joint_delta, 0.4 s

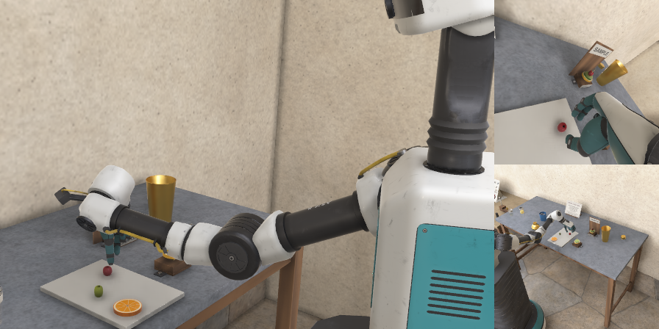R joints 57 8 43 -29 -81 64, 648 -410 65, 0 0 -100, 34 -94 0, 35, tips 15 22 124, 23 72 125, 6 72 125, -10 40 66, -21 39 59. Torso joints 350. Base. Camera 98 688 635, 21 -94 -27, -97 -24 6

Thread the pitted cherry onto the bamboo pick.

R501498492498508506501t500500500i500500500m500500500r500500500l500500499 B500500500
